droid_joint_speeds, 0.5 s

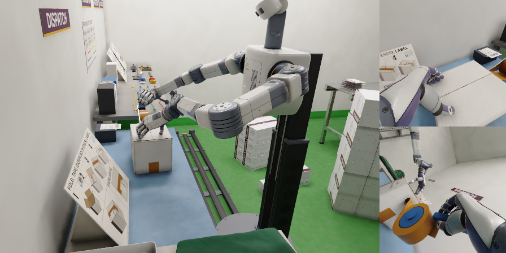R joints 56 54 -85 35 15 95 36, 581 -406 204, 55 72 -43, -13 58 80, 16, tips 15 30 124, 21 63 126, 4 61 125, -13 58 122, -28 58 109. L joints 75 27 -94 103 30 -56 102, 572 -42 191, 8 -43 -90, -100 0 -9, 78, tips 15 -1 124, 21 -93 125, 4 -94 125, -12 -94 122, -28 -95 107. Torso joints 740. Base. Camera 655 1118 702, -21 -90 -38, -98 21 3

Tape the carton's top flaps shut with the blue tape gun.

[0.01, 0.06, 0.01, 0.18, -0.01, -0.11, 0.01, 0.99, 0.000, 0.000, 0.000, 0.001, 0.002, 0.001, 0.000, 0.000, 0.000, 0.000, -0.002, -0.001, 0.002, -0.003, -0.002, 0.00, 0.00, 0.00, 0.00, 0.00, 0.00, 0.00, 0.17, 0.000, 0.000, 0.000, 0.000, 0.000, 0.000, 0.000, 0.000, 0.000, 0.000, 0.000, 0.000, 0.000, 0.000, 0.000, 0.000, 0.000, 0.000, 0.000]
